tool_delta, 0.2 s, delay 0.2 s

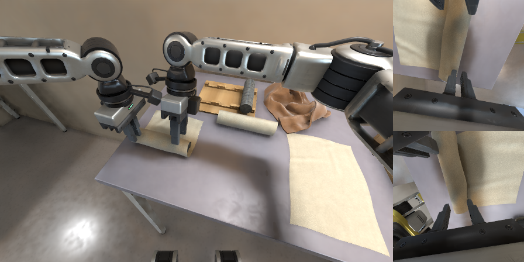R -47 337 283, -9 96 -25, 30 27 92, 40. L -171 344 289, 0 100 0, -32 -1 -95, 12. Base. Head 0 49. Camera 398, 0 75 66, 100 0 0

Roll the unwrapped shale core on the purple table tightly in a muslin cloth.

R500478503478500500475 L500500501500500500501 B500500500
